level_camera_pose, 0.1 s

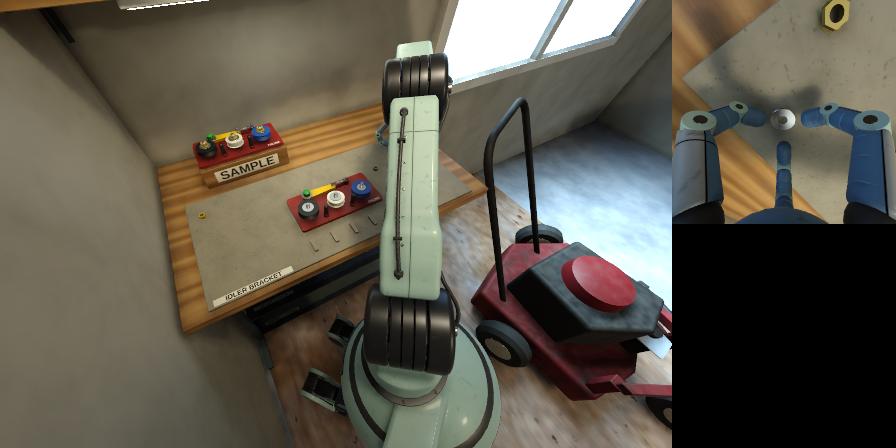R 206 552 759, 1 100 0, -53 0 -85, 42, tips 0 -29 133, 25 14 132, -25 14 132. Base. Camera 574, 0 80 60, 100 0 0
R552638440501600500447500415042t500500500i500500500m500500500 B500500500

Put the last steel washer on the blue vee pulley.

hold
